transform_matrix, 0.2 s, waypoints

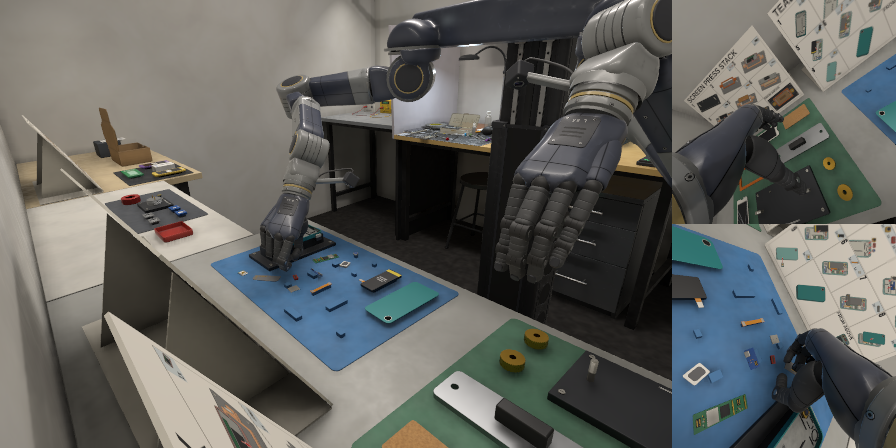R 483 -170 19, 7 -11 -99, 84 54 0, 9, tips 18 30 106, 18 64 108, 6 43 74, -10 40 66, -22 39 59. L 430 268 193, 0 0 -100, -100 0 0, 96, tips 15 12 123, 21 -106 124, 4 -106 125, -13 -107 122, -28 -104 102. Base. Camera 836 436 386, -57 -73 -38, -77 63 -5
right matrix: -0.540 0.838 0.070 0.483 0.831 0.545 -0.112 -0.170 -0.132 -0.003 -0.991 0.019; gripper: 0.009; thumb: 0.018 0.030 0.106; index: 0.018 0.064 0.108; middle: 0.006 0.043 0.074; ring: -0.010 0.040 0.066; little: -0.022 0.039 0.059
left matrix: 0.000 -1.000 -0.002 0.430 -1.000 0.000 -0.001 0.268 0.001 0.002 -1.000 0.193; gripper: 0.096; thumb: 0.015 0.012 0.123; index: 0.021 -0.106 0.124; middle: 0.004 -0.106 0.125; ring: -0.013 -0.107 0.122; little: -0.028 -0.104 0.102
base: 0.000 0.000 0.000

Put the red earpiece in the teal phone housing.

right matrix: -0.666 0.743 0.063 0.483 0.740 0.669 -0.072 -0.167 -0.096 -0.002 -0.995 0.019; ring: -0.010 0.041 0.066; little: -0.021 0.039 0.059
left matrix: 0.000 -1.000 -0.001 0.430 -1.000 0.000 -0.001 0.268 0.001 0.001 -1.000 0.193
